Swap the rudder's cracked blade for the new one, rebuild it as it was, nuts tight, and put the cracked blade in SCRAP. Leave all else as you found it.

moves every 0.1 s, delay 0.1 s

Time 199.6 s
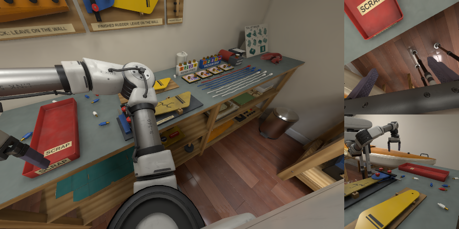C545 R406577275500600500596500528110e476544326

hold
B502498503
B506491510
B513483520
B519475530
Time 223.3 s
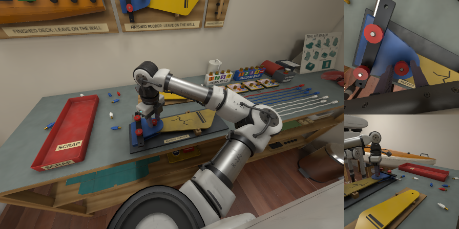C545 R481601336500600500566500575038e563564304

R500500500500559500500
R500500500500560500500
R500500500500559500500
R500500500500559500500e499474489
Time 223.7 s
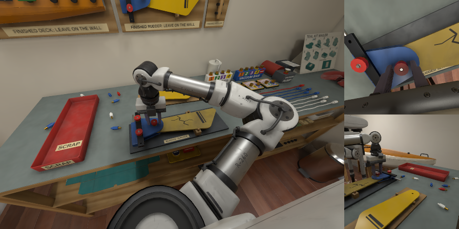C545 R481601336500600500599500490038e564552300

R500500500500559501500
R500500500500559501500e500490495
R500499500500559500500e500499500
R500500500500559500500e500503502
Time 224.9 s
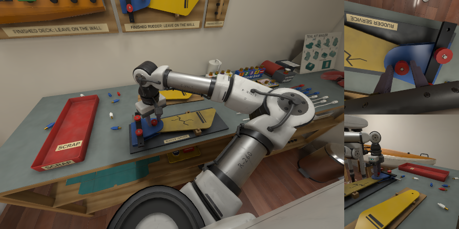C545 R481601336500600500416500445038e563546297

R500500500500559500500e501504501
R500500500500560500500e500498499
R499500500500556500462e501503501
R500500500500536500500e501505502
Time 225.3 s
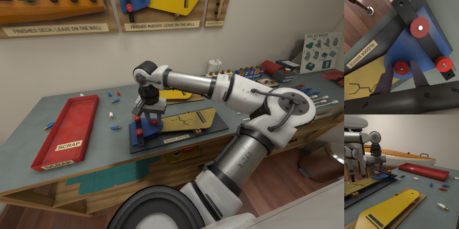C545 R481601336500600500407500536038e563546297

R500500500500514500500
R500500500500503500500
hold
hold
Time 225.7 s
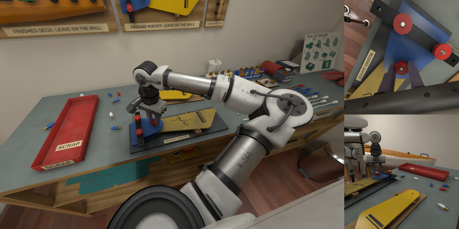C545 R481601336500600500412500548027e563547298

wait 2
R500500500500476500500
R500500500500452500500
R500500500500442500500
R500500500500441500500
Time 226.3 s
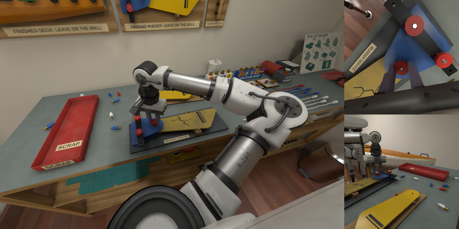C545 R481601336500600500401500517027e564551299

R500500500500441500500e501511504
R500500500500441500500e501507502
R501500500500441500500e501499499
R501500500500440500500e500501500
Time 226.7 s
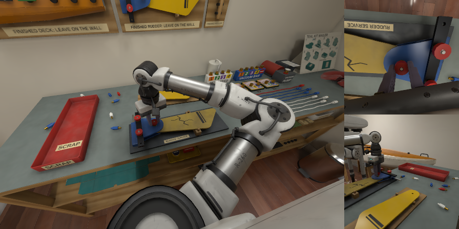C545 R481601336500600500429500429027e564557301

R501500500501441500500e500496498
R501500500500441500500e500501500
R501500500501441500500e500502500
R501500500501440500500e501501499
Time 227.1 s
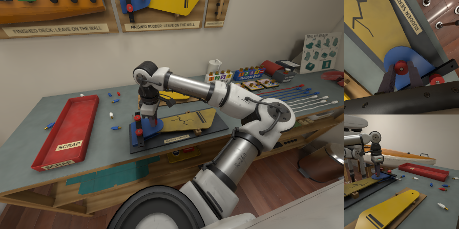C545 R481601336500600500497500400027e564557301

R501500500501440500500e501498498
R501500500501441500500e501498498
R501500500501441500500e499503501
R501500501500441500500e501499499
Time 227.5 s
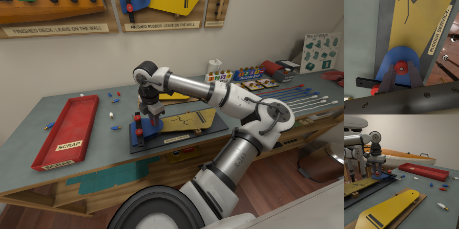C545 R481601336500600500580500440027e564557301

R501500501500441500500e500501500
R501500501501441500500e500496498
R501500501500441500500
R500500501500441500500e500513505
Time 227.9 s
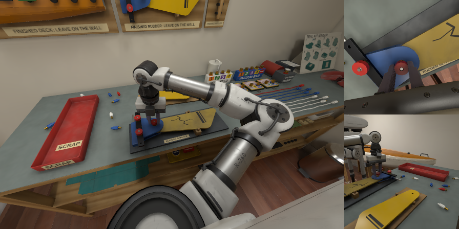C545 R481601336500600500599500511027e564557301

R500500501501441500500
R500500500501444500511
R500500500500463500500
R500500500500485500500
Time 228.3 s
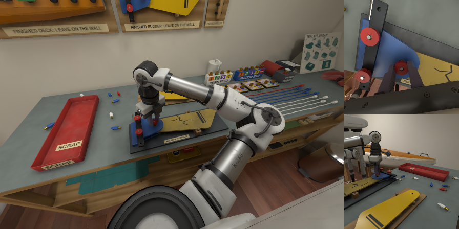C545 R481601336500600500559500581027e563563304

hold
hold
hold
hold
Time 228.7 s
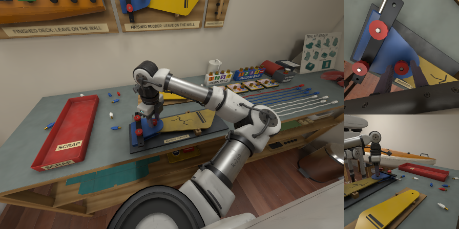C545 R481601336500600500548500588038e563565304

hold
R500500500500523500500
R500500500500547500500
R500500500500559500500e502476491
R500500500500559500500
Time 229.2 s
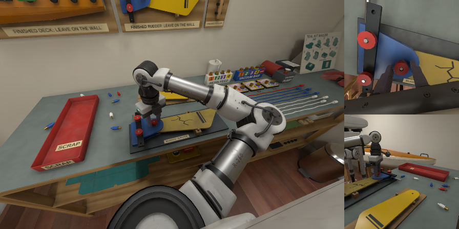C545 R481601336500600500586500551038e564559302

R500500500500559500500
R500500500500559501500
R500500500500559501500
R500500500500559500500
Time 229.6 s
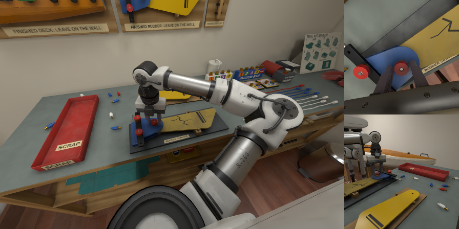C545 R481601336500600500595500469038e564550298

R500500500500559500500e499488495
R500499500500559500500e500492496
R500500500500559501500e500501500
R500500500500560500500e501501500
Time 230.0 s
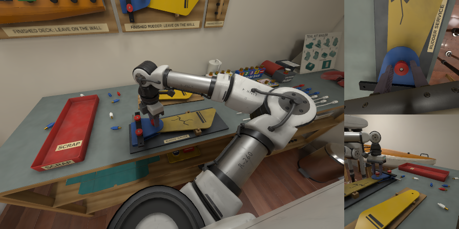C545 R481601336500600500539500408038e563546297

R500500500500560500500e501504501
R500500500500559500500e500498499
R500500500500559500500e500500500
R500500500500559500500e501502501
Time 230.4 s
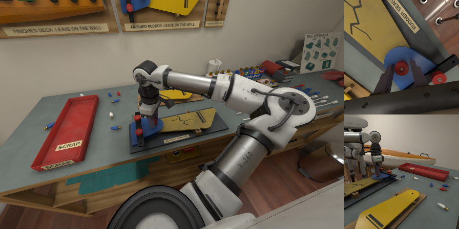C545 R481601336500600500466500406038e563546297

R499500500500559500500e500501501
R500500500500559500500e500500500
R500500500500559500500e500498499
R500500500500559500500e501503501
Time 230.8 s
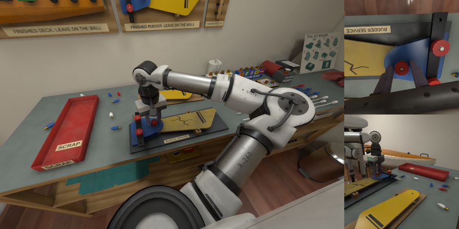C545 R481601336500600500403500474038e563546297

R500500500500560500500e500498499
R500500500500556500462e501503501
R500500500500536500500e501505502
R500500500500515500500
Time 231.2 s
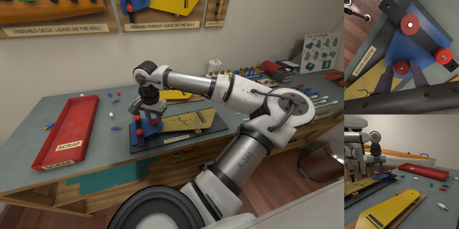C545 R481601336500600500409500542038e563547297

R500500500
hold
hold
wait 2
R500500500500477500500
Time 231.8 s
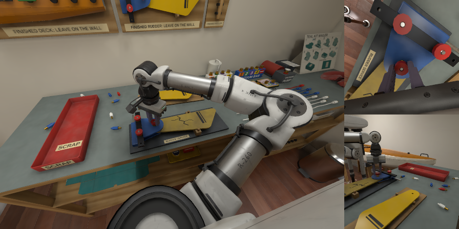C545 R481601336500600500412500548027e563547298

R500500500500454500500
R500500500500443500500
R500500500500443500500
R500500500500443500500e500510504
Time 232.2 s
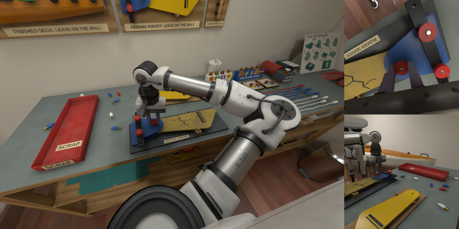C545 R481601336500600500401500487027e564553300

R500500500500443500500
R501500500501443500500e500502500
R501500500500443500500e501500499
R501500500500443500500e500500500
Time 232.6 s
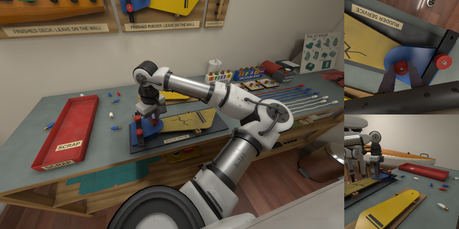C545 R481601336500600500450500413027e564557301

R500500500501443500500e500498499
R500500500501443500500e500499499
R500500500501443500500e500496498
R501500500501442500500
